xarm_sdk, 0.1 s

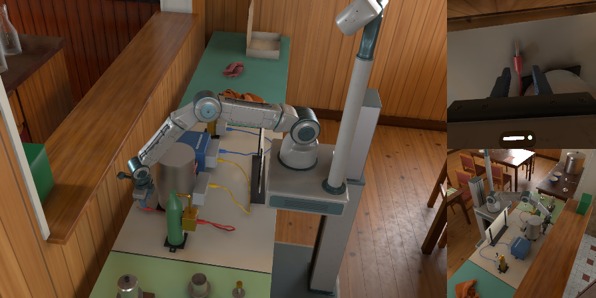R 663 157 797, 2 -21 -98, -3 -98 21, 36. Base. Camera 176 1399 2045, 11 -80 -60, -99 -15 3
arm.set_servo_cartesian([662.7, 157.3, 797.2, 168.0, -1.4, -1.5])
arm.set_gripper_position(281)
base.move(0.0, 0.0, 0.0)

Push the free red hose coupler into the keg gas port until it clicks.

arm.set_servo_cartesian([661.3, 157.0, 775.6, 168.0, -1.4, -2.2])
